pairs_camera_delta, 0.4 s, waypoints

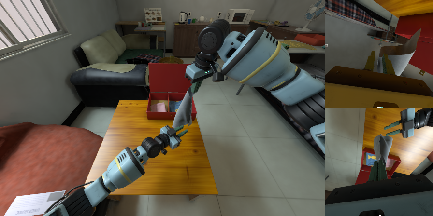R 142 -81 476, -2 58 82, -88 38 -28, 2. L 117 119 596, 81 -28 51, -57 -58 58, 21. Base. Head 0 45. Camera 1233, 0 -71 -71

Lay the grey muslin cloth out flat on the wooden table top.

R: rotation rx=+0.0 ry=+0.0 rz=+0.1 grip=-2 | L: position x=+8 y=-3 z=+7 rotation rx=+0.0 ry=-0.1 rz=+0.0 | base forward=+0 left=+0 turn_left=+0.0 | head pan=+0.1 tilt=+0.0
